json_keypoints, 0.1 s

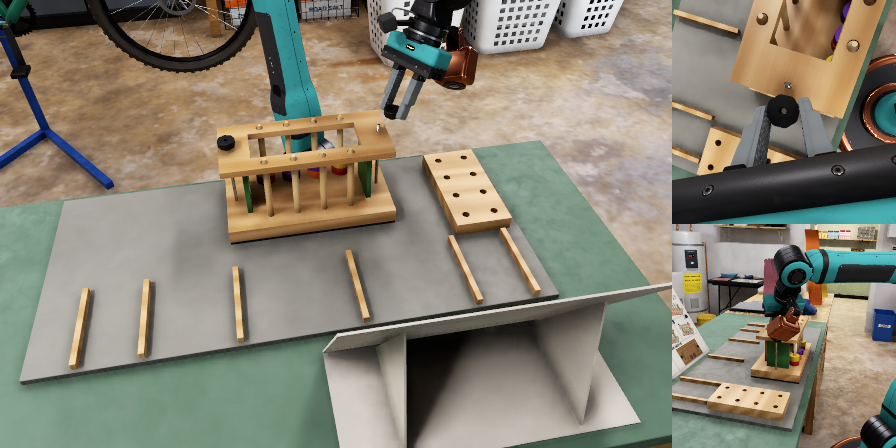R 439 162 204, 29 -36 -89, -78 -62 0, 29. Camera 1290 29 749, -72 2 -70, 4 100 -1
{"arm": {"points": [403.5, 205.4, 310.0, 457.6, 177.1, 203.9, 419.4, 146.7, 203.7]}}

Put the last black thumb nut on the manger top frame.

{"arm": {"points": [393.1, 192.0, 310.4, 439.6, 159.5, 204.2, 425.1, 145.2, 204.1]}}
